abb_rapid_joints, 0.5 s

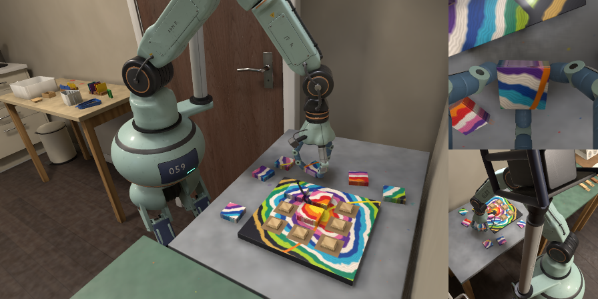R joints -32 37 105 -7 31 -110, 400 268 44, 1 1 -100, -85 53 0, 51, tips 0 -35 147, 30 18 146, -27 16 146. Torso joints 279. Base. Camera 856 -335 525, -74 48 -48, 59 80 -11
MoveAbsJ [-32.1,37.1,104.7,-7.2,31.3,-110.3], vmax, fine, tool0;
g_MoveTo 51.4;
Set_thumb [0.0,-34.6,146.8];
Set_index [29.7,17.8,146.3];
Set_middle [-27.5,16.1,146.0];
Set_torso [278.8];
Set_base [0.0,0.0,0.0];

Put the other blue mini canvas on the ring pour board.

MoveAbsJ [-25.7,33.3,104.5,-5.2,34.7,-76.9], vmax, fine, tool0;
g_MoveTo 36.6;
Set_thumb [0.0,-30.2,145.9];
Set_index [24.6,11.7,145.3];
Set_middle [-24.6,15.0,145.1];
Set_base [0.0,-0.2,0.0];
